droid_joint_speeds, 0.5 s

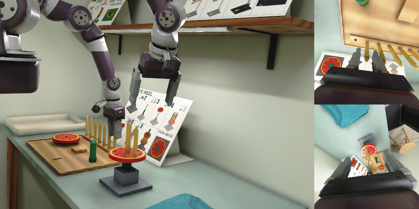R joints 29 9 46 92 29 43 -127, 389 -286 1103, 8 33 -94, -97 25 1, 94. L joints -6 64 27 64 -4 17 10, 539 142 877, 15 0 -99, -1 100 0, 36. Torso joints 875. Base. Camera -96 -923 1225, 61 77 -17, 79 -61 7

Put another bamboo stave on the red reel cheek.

[0.00, 0.00, 0.00, 0.00, 0.00, 0.00, 0.00, 0.00, 0.00, -0.01, 0.00, 0.01, 0.03, -0.01, -0.04, 1.00, 0.000, 0.000, 0.000, 0.000]
